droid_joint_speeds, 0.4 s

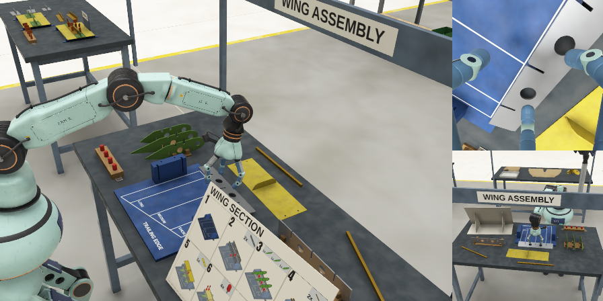R joints 17 54 50 -1 81 -17, 564 -195 56, -25 1 -97, 97 0 -25, 87, tips 0 -52 147, 44 26 147, -44 26 147. Torso joints 264. Base. Camera -25 -1228 939, 42 72 -54, 86 -50 1

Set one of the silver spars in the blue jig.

[0.00, 0.01, 0.00, 0.00, -0.01, 0.00, 0.38, 0.000, 0.000, 0.000, 0.000, 0.000, 0.000, 0.000, 0.000, 0.000, 0.000, 0.000, 0.000, 0.000]
